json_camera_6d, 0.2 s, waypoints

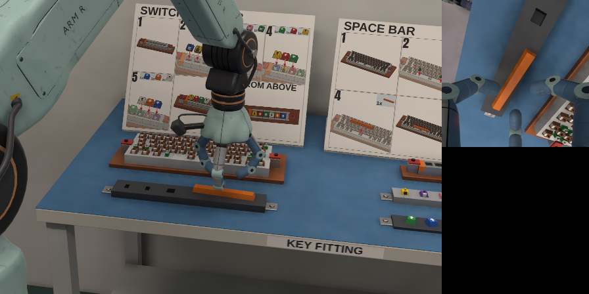R 7 60 1116, -3 90 43, 22 -42 88, 45, tips 0 -31 133, 26 15 132, -26 15 132. Base. Camera 1387, 4 -90 -44
{"arm": {"position": [0.007, 0.060, 1.116], "rotation": [-0.974, -0.127, 0.186, 0.223, -0.417, 0.881], "gripper": 0.045, "thumb": [0.000, -0.031, 0.133], "index": [0.026, 0.015, 0.132], "middle": [-0.026, 0.015, 0.132]}, "base": [0.000, 0.000, 0.000]}

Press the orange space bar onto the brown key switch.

{"arm": {"position": [0.007, 0.071, 1.122], "rotation": [-0.975, -0.125, 0.181, 0.217, -0.419, 0.882], "gripper": 0.037, "thumb": [0.000, -0.028, 0.133], "index": [0.022, 0.013, 0.132], "middle": [-0.022, 0.013, 0.132]}, "base": [0.000, -0.001, -0.001]}
